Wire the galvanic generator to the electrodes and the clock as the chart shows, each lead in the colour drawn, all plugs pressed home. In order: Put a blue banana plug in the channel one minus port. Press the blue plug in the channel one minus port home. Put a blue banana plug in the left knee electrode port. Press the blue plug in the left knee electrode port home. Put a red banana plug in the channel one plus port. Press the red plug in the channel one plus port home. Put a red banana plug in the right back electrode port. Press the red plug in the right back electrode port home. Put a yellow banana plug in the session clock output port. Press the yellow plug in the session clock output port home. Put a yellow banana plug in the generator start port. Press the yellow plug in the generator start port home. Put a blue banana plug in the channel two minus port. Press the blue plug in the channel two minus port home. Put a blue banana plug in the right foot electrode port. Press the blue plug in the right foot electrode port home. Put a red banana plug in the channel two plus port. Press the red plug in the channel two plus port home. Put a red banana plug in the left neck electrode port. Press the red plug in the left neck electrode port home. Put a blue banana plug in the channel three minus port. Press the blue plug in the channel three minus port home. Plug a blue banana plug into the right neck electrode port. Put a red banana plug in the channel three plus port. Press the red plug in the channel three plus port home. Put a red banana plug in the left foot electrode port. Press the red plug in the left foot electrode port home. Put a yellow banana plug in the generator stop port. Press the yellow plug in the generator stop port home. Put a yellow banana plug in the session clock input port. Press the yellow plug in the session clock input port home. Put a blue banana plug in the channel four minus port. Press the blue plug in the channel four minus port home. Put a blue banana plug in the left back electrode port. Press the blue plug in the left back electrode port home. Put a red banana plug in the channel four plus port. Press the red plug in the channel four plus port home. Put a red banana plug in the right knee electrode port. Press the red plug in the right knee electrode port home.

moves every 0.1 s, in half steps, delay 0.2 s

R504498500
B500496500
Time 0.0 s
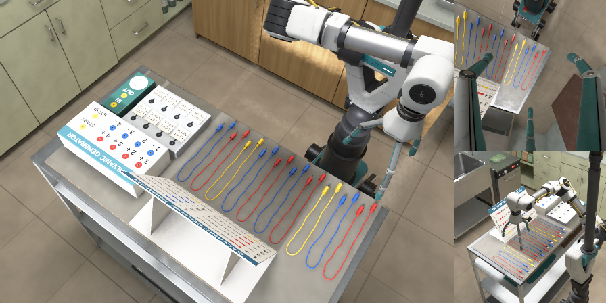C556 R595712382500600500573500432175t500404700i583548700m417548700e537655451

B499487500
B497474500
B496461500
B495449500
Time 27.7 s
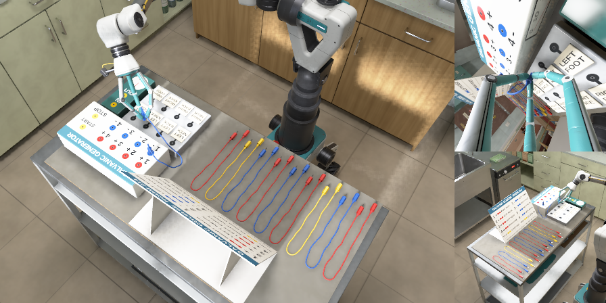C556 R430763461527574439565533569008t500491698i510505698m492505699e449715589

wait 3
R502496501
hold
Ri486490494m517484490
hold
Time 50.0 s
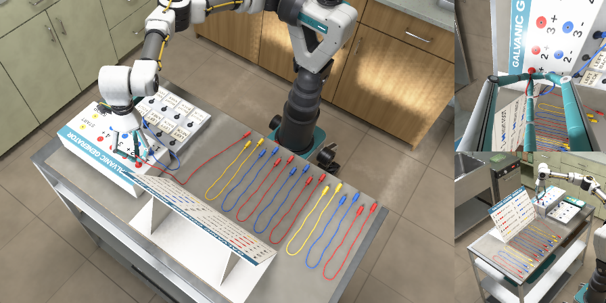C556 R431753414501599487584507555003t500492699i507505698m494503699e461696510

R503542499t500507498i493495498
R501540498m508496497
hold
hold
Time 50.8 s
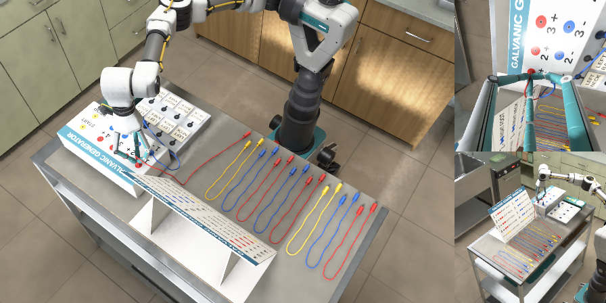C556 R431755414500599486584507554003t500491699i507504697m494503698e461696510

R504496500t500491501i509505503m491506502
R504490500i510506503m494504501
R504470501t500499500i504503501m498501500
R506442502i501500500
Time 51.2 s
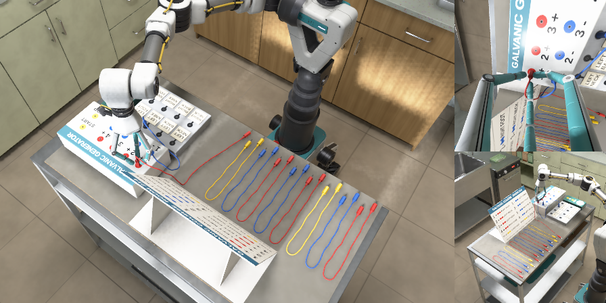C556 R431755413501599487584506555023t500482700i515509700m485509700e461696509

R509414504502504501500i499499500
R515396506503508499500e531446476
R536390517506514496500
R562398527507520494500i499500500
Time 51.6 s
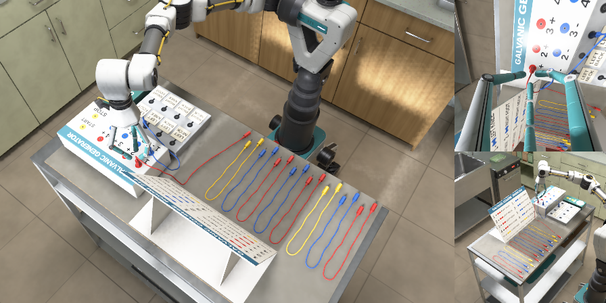C556 R432743414501599487585506553023t500483699i516509700m485509699e464690508

R590426540509524493500
R607456551510526491500
R618484555510526491500e473484556
R623496558510526491500e475486557
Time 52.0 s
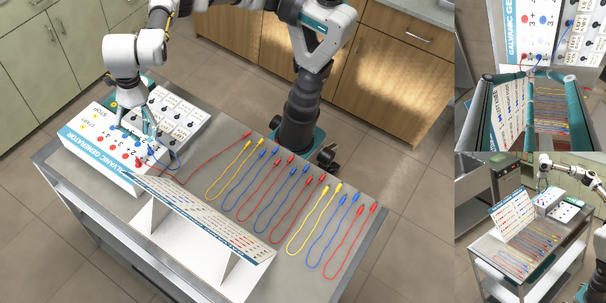C556 R443730418503600491590502543022t500483699i515509700m485509699e465683510

R625504558512524492500e482488546
R626504557512524492500e486490540
R626508557512526492500e490490530
R626506557512526492500e493488527
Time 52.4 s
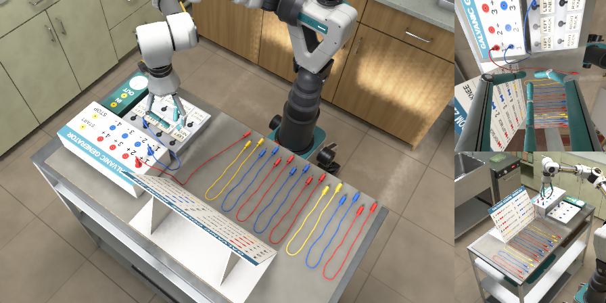C556 R466729430506600497596495527022t500483699i515509700m485509699e460679522

R626506557512526492500e496488520
R624506556512526492500e500484517
R624506556511526494500e504480512
R623508558511526494500e504482510
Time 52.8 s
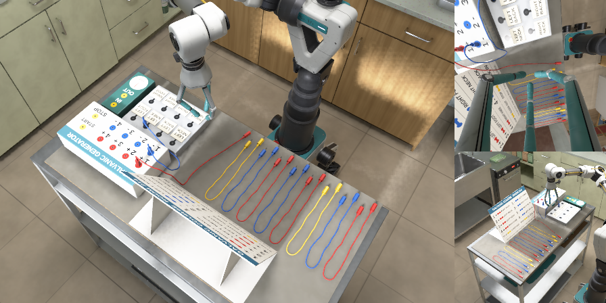C556 R488731440510600502599490511022t500483699i515509700m485509699e459676526

R620522554513524494500e505488504
R613540551513524494500e503496499
R593572541513526494500e497512492
R570596530513526494500e491526490
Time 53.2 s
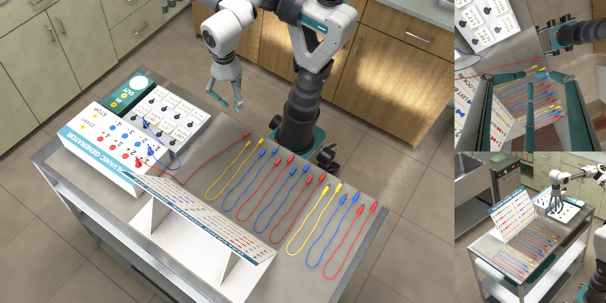C556 R509734450513599507599488495022t500483699i515509700m485509699e461672527

R542618519513526494500e487542484
R520630508513524494500
R508632501512524496500
R503628499512524498500e485564477
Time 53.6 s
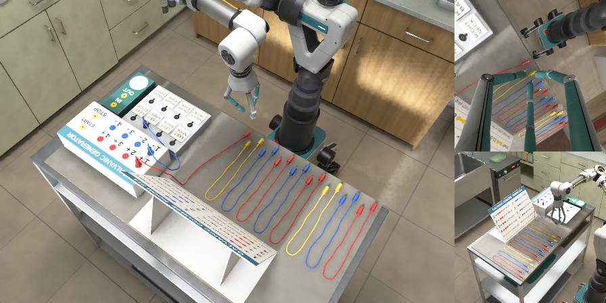C556 R518750455516598511597486480022t500483699i515509700m485509699e460675525

R503614499509520499500e490554481
R502594501506514500500e493546484
R502560501504508500500e496532490
hold
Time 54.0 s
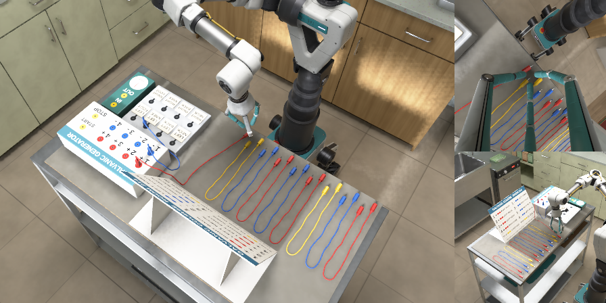C556 R518772455520597516593487466022t500483699i515509700m485509699e458686521

hold
hold
hold
hold
hold
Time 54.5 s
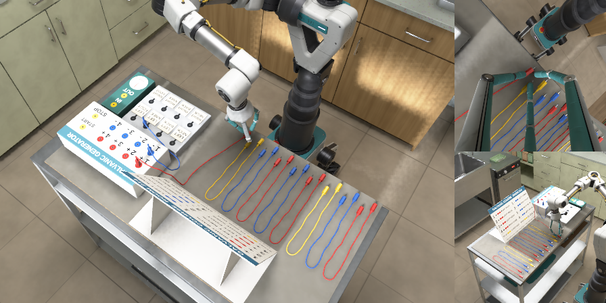C556 R518778455520596517592487464022t500483699i515509700m485509699e457689519

hold
R500512506500492500500
R496524511500486500500
R497530512500486500500
R500522506
R507512505
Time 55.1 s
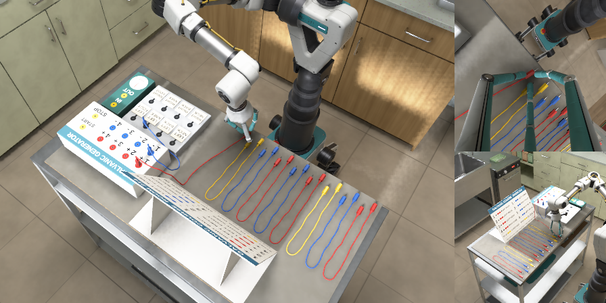C556 R518780456519596518594487469022t500483699i515509700m485509699e457691519

R510506506
hold
hold
R504502501
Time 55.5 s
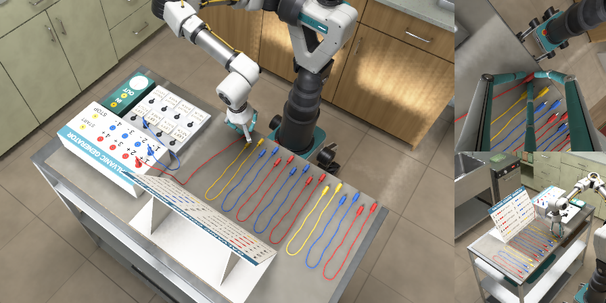C556 R518783457519596518595487471022t500483699i515509699m485509699e457693519

Rt500502500m502499500
Rt500505500m504498500
hold
Rt500505500m504498500
Rt500499500m504498500
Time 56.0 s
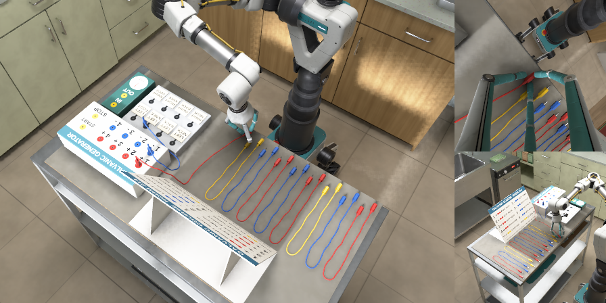C556 R518783457519596518595487471018t500486699i515509699m487507699e457693519

Rt500501500m501499500
Rt500503499i497498499m503498499
Rm503498498
hold
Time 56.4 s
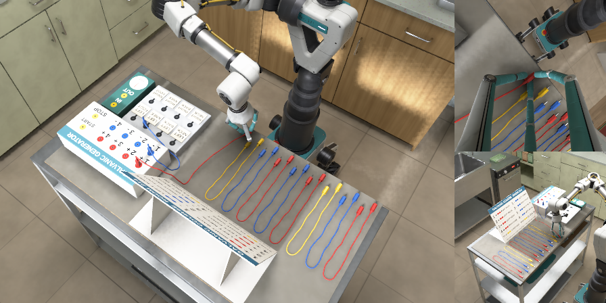C556 R518783457519596518595487471017t500486700i515509699m489507700e457693519

hold
hold
R502482501497500501500t500507498i492496498m509495497
R502460501496496500500
R504432501487488499500t500507497i491495497m510494496e494468530
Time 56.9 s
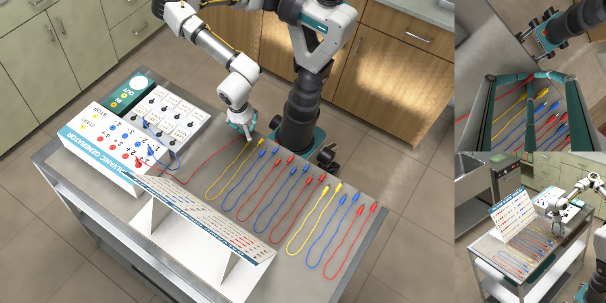C556 R518783457519596518595487471015t500487700i514508699m489506699e457693519

R503412503480480496500t500508497i490495497m510493496e490462546
R504396506474472494500t500509497i489494496m511492495e488462558
R501386507470468494500t500509497i487493496m513492495e485464569
R497382507469466496500t500510496i486493495m514491494
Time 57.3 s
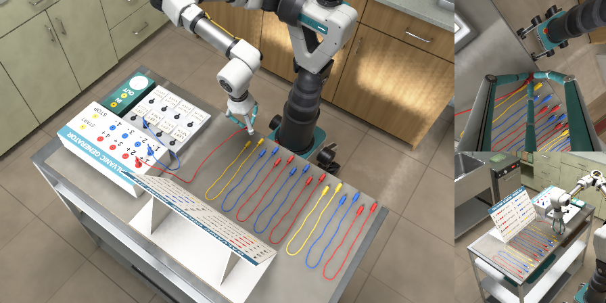C556 R518771457519597512596484479012t500489699i513508699m490506699e456688524

R491382507467468496500t500511496i485492494m515490494
R471390512467468497500t500512496i483491493m516489493
R450400517468466498500t500513495i482490492m518488492
R426420524467466502500t500514495i481490491m519488491e479512606
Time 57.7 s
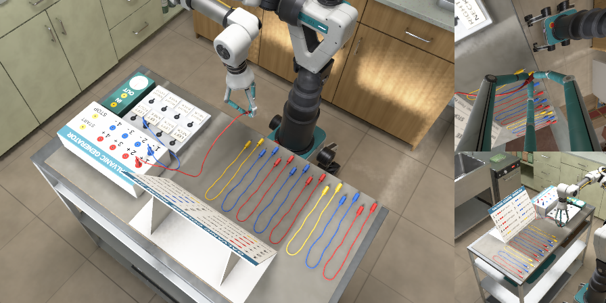C556 R517751457521598496598479502011t500490698i512508699m491506699e454682535

R410440527467466502500t500515495i479489491m520487491e479528612
R398464530466468504500e481544619
R391478532467468506500e485552619
R389488531467468508500
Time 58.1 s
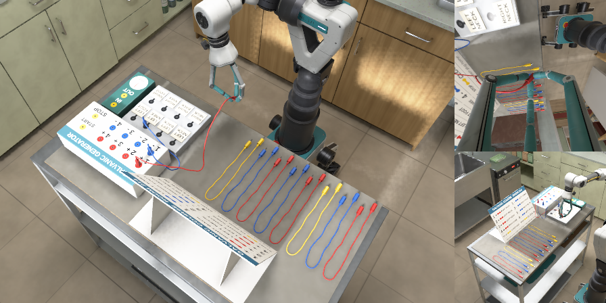C556 R504738460523595481595483526011t500490698i512508699m491506699e450683553

R389490531467468508500
R389494531466468510500
R389496531465470512500
R391508532464470514500
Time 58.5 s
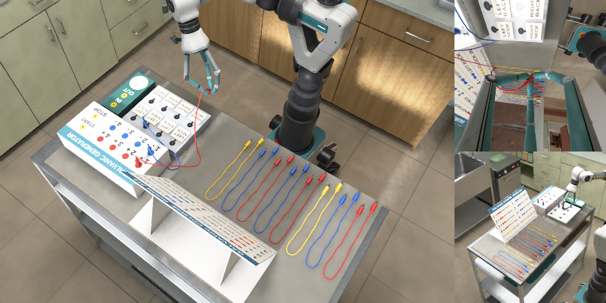C556 R481735466525590465587495549011t500490698i512508699m491506699e448695577

R396522530466472515500
R410552527465472516500
R430578519465472516500
R455600515467474517500
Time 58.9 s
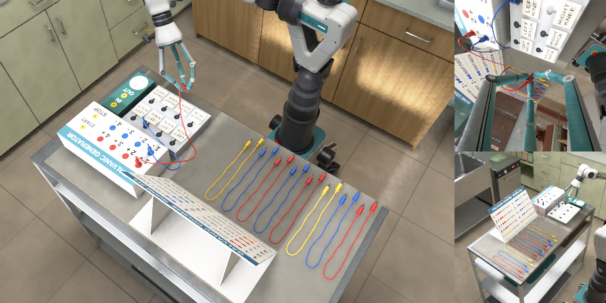C556 R463738470526583451577514563011t500490698i512508699m491506699e451704593

R477608510470480516500
R494606504480486512500t500514495i478489490
R501592503e512514529
R504560500e506504513
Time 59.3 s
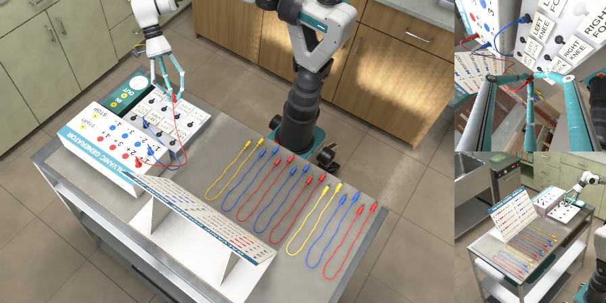C556 R456756471526576440566532569011t500490698i512508699m491506699e455712604

Re503504508
hold
hold
hold
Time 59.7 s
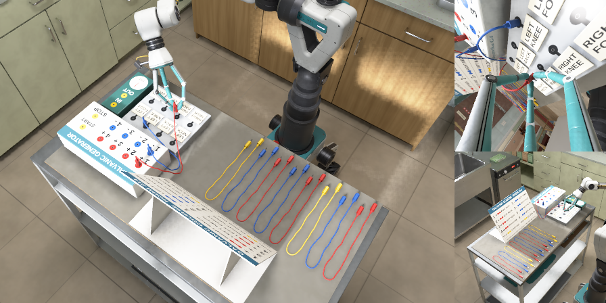C556 R456764471526575439564533569011t500490698i512508699m491506699e456713605

hold
hold
hold
R500510500
R500520500
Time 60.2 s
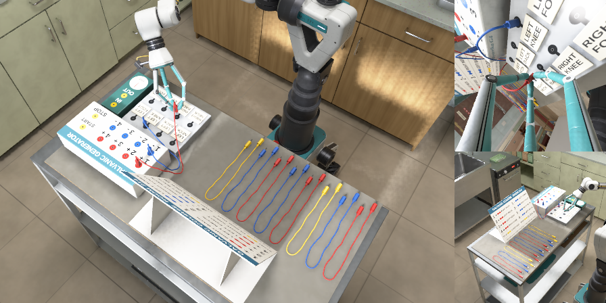C556 R456764471526575439565533569011t500490698i512508699m491506699e456713605

R500524500
R501518498
R503510499
R503508499i477490490m519488492
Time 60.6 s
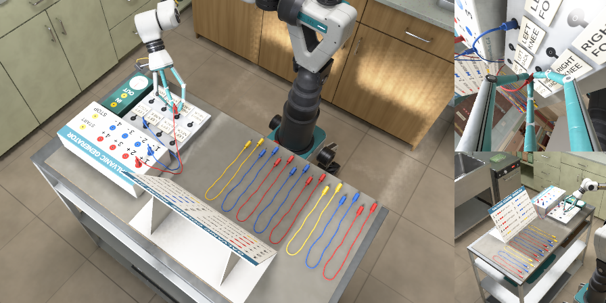C556 R456767471526575439565533569011t500490698i512508699m491506699e456713605

R504510500
R504514500
R504512501
Rt500515494i479488490m525488489
